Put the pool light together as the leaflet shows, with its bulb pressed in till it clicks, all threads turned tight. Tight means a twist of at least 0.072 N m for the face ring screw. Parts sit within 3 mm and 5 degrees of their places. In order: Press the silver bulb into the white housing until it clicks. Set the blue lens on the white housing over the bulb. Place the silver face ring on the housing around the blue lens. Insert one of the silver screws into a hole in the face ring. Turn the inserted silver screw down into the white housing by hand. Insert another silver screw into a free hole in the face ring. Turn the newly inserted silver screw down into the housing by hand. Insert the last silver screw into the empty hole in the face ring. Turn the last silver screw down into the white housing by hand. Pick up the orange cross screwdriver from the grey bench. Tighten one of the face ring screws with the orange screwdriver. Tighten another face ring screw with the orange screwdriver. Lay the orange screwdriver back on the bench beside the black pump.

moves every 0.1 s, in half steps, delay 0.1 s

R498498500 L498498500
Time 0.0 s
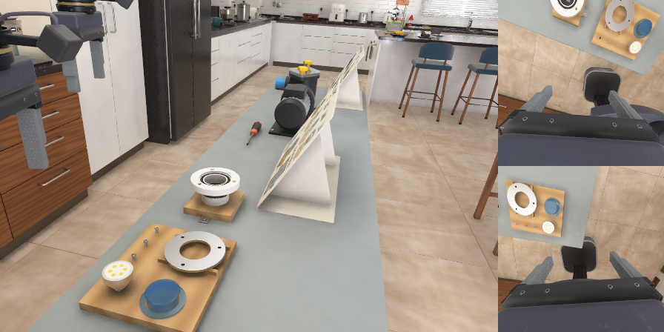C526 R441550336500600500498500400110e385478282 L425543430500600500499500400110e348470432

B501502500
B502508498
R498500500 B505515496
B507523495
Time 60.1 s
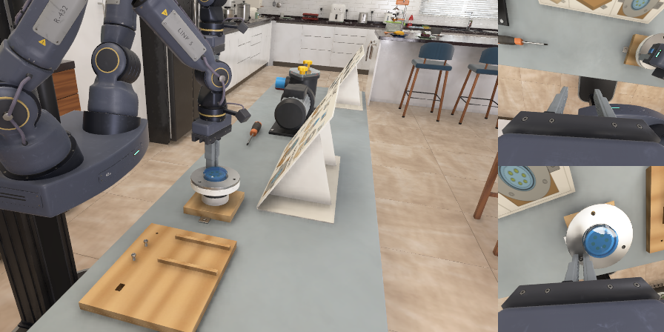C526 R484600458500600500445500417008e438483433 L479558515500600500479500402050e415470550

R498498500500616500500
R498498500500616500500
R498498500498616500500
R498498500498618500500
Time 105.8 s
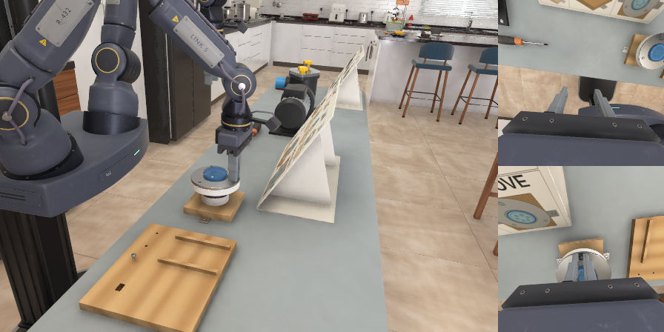C526 R499600443499600500459500409008e443487435 L479558515500600500479500402050e415470550

R500498498500614500500
R498498496500618500500
R498498496498616500500
R498498496498616500500
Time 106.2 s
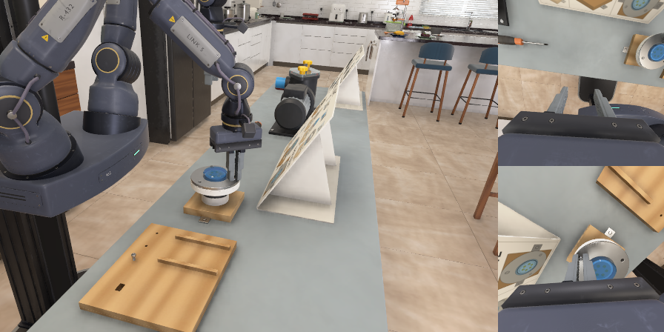C526 R499600443499600501404500472008e441488445 L479558515500600500479500402050e415470550

R498498496498616500500
R498498496498616500500
R498498496498618500500
R498498496498614500500
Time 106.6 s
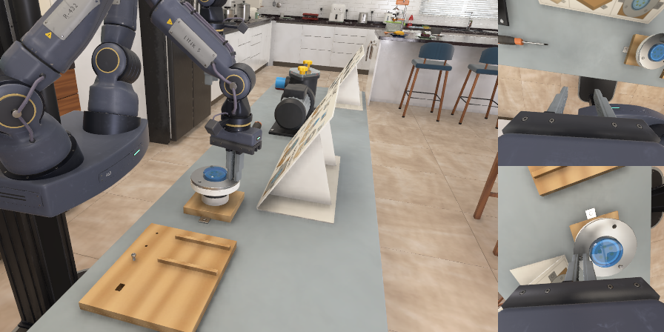C526 R499600443500600501417499556008e440491455 L479558515500600500479500402050e415470550

R498498498498616500500
R500498498498592500500e494526542
R500498498500544500500
hold
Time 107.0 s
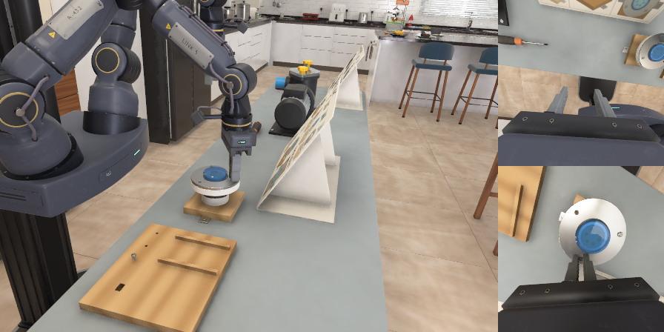C526 R499600443499600500481500598008e438496464 L479558515500600500479500402050e415470550

hold
R498498498498498498510
R498498498498498498506
R498498498500498500500
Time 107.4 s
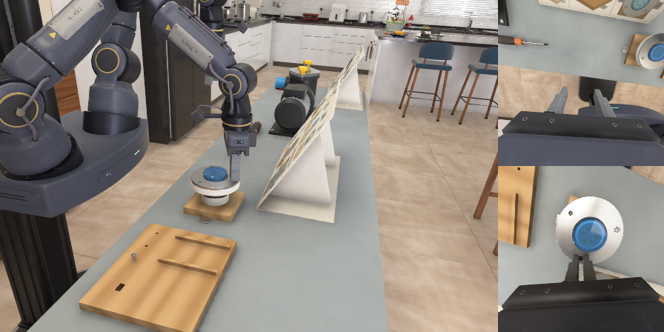C526 R499599443500600500487500599007e438497465 L479558515500600500479500402050e415471550

hold
hold
hold
R496496498500498500511
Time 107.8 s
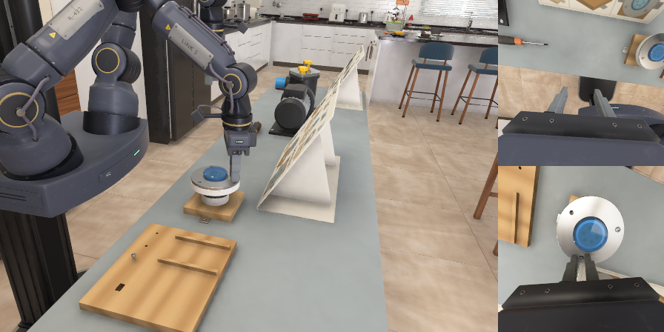C526 R499599443500600500486500599013e438497465 L479558515500600500479500402050e415471550

R490474490500484500500
R482452480500466500500
R466456460500438500500
R450474440500414500500
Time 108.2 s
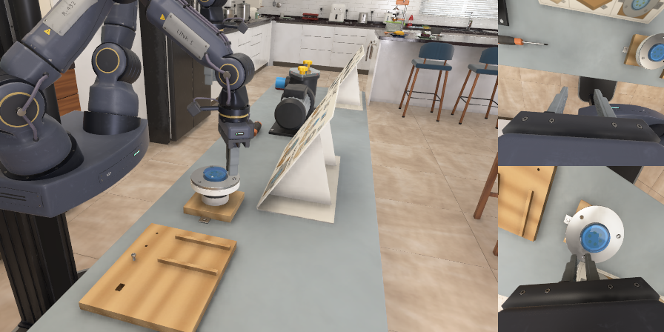C526 R497594441500600500474500596015e435492462 L479558515500600500479500402050e415471550

R440488428500402500500
R440496430500402500500
R438498428500400500500
R438498428500402500500
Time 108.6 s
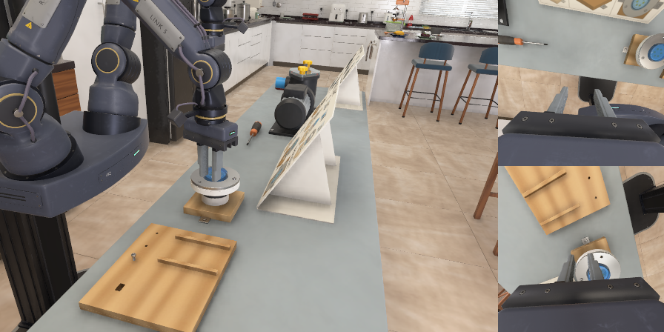C526 R486591427500600500418500558024e430480446 L479558515500600500479500402050e415471550

R436500426500400502500
R438500426500400502500
R440500428500402500500
R440500430500402500500
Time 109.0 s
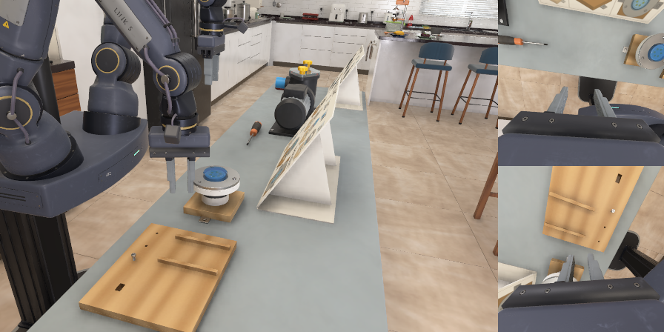C526 R471591410500600500402500478024e423473426 L479558515500600500479500402050e415471550

R442510434498402500500
R444524436498400500500
R448542440500400500500
R456554448500406500500
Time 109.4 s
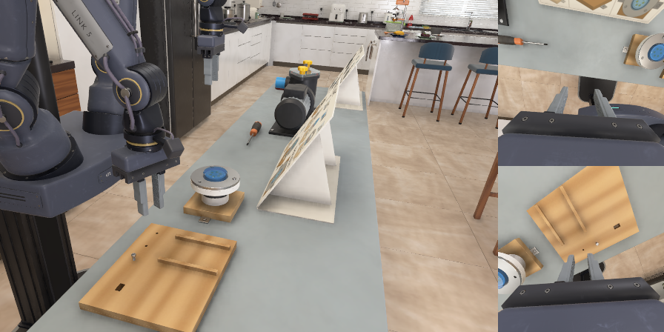C526 R459595396500600500442500419024e416472408 L479558515500600500479500402050e415471550

R466558462498426500500
R478552478498454500500
R488532490500476500500
hold
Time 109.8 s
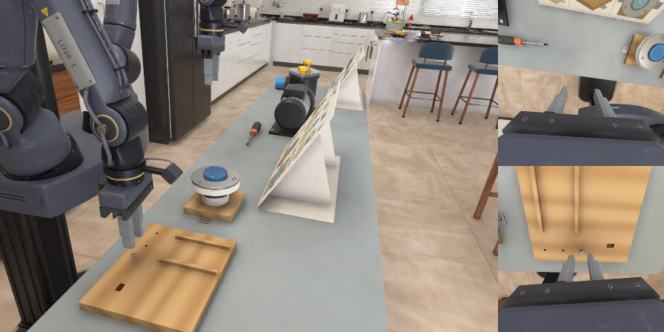C526 R453607389500600500486500401024e421476398 L479558515500600500479500402050e415471550

hold
hold
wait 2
R500500500
hold
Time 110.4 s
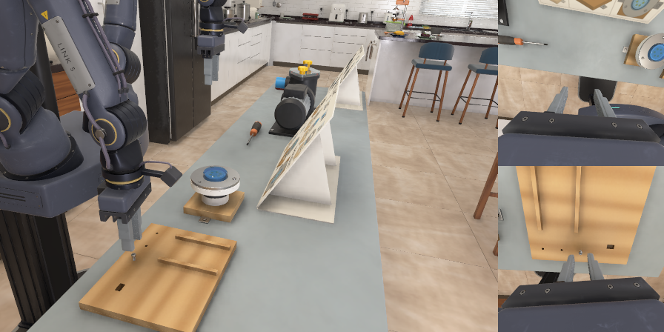C526 R453607388500600500487500401024e422477397 L479558515500600500479500402050e415471550

hold
hold
R498514502
R496528502
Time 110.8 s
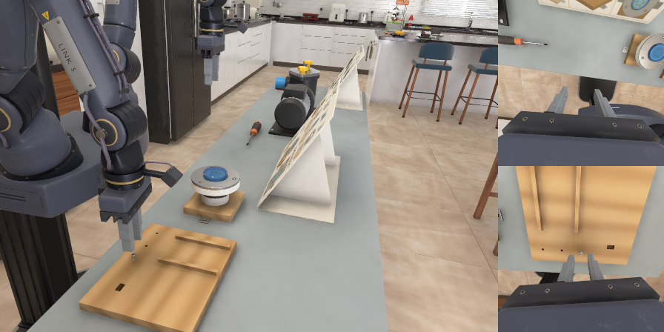C526 R453607388500600500487500401024e422477397 L479558515500600500479500402050e415471550

R496534502
R498530502
R498518500
hold
